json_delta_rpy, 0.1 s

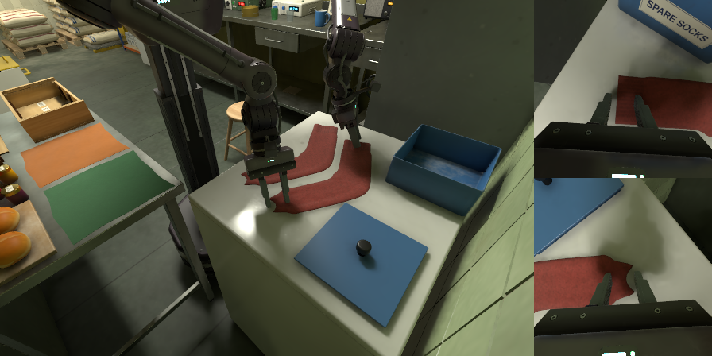R 572 -16 16, 41 -9 -91, -33 -94 -5, 36. L 519 334 18, 36 22 -90, 61 -79 5, 36. Base. Camera 921 -270 478, -62 41 -67, 57 82 -4

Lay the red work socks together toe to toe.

{"right": {"position": {"x": 0.2, "y": -0.1, "z": -0.4}, "rotation": {"roll": 0.0, "pitch": 0.0, "yaw": -0.2}}, "left": {"position": {"x": -0.5, "y": 0.0, "z": -0.4}}}
